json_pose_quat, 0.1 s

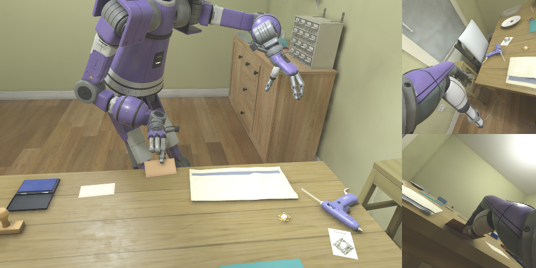R 316 -273 33, 54 -54 -64, 45 -46 76, 0, tips 14 39 126, 17 52 126, 6 44 74, -10 40 66. L 553 119 234, 0 0 -100, -100 0 0, 96, tips 15 12 123, 21 -106 124, 4 -106 125, -13 -107 122. Camera 949 -899 612, -53 71 -47, 79 61 3
{"right": {"position": [0.316, -0.273, 0.033], "rotation": [0.390, 0.839, 0.344, 0.162], "gripper": 0.000, "thumb": [0.014, 0.039, 0.126], "index": [0.017, 0.052, 0.126], "middle": [0.006, 0.044, 0.074], "ring": [-0.010, 0.040, 0.066]}, "left": {"position": [0.553, 0.119, 0.234], "rotation": [0.000, 0.708, -0.707, 0.000], "gripper": 0.096, "thumb": [0.015, 0.012, 0.123], "index": [0.021, -0.106, 0.124], "middle": [0.004, -0.106, 0.125], "ring": [-0.013, -0.107, 0.122]}}

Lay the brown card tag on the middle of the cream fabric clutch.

{"right": {"position": [0.323, -0.279, 0.050], "thumb": [0.015, 0.044, 0.124], "index": [0.018, 0.048, 0.125], "middle": [0.006, 0.044, 0.075]}}
